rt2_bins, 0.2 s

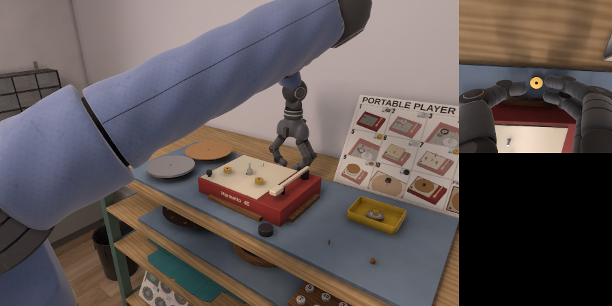R 905 -169 35, -1 0 -100, -2 -100 0, 29, tips 0 -26 159, 15 25 160, -15 25 160. Base. Camera 29 -657 506, 69 61 -39, 65 -76 -3

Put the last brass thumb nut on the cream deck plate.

0 128 128 121 128 128 128 206 128 128 128 128 128 128 128 128 128 128 128 128
